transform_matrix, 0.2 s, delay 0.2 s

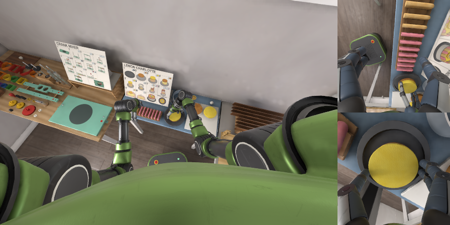R 473 -111 50, 0 0 -100, 37 -93 0, 109, tips 0 -63 146, 12 63 147, -12 63 147. L 485 166 143, 0 0 -100, 91 -42 0, 116, tips 0 67 145, 12 -66 146, -12 -66 146. Base. Camera 93 -8 933, 41 -6 -91, -14 -99 0
right matrix: 0.930 0.369 -0.001 0.473 0.369 -0.930 -0.001 -0.111 -0.002 0.001 -1.000 0.050; gripper: 0.109; thumb: 0.000 -0.063 0.146; index: 0.012 0.063 0.147; middle: -0.012 0.063 0.147
left matrix: 0.422 0.906 -0.004 0.485 0.906 -0.422 -0.003 0.166 -0.005 -0.002 -1.000 0.143; gripper: 0.116; thumb: 0.000 0.067 0.145; index: 0.012 -0.066 0.146; middle: -0.012 -0.066 0.146
base: 0.000 0.000 0.000

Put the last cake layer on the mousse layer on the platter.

right matrix: 0.992 -0.123 -0.003 0.486 -0.123 -0.992 -0.002 -0.175 -0.003 0.002 -1.000 0.072; gripper: 0.118; thumb: 0.000 -0.068 0.146; index: 0.012 0.067 0.147; middle: -0.012 0.067 0.147
left matrix: 0.422 0.906 -0.003 0.485 0.906 -0.422 -0.003 0.166 -0.004 -0.001 -1.000 0.143
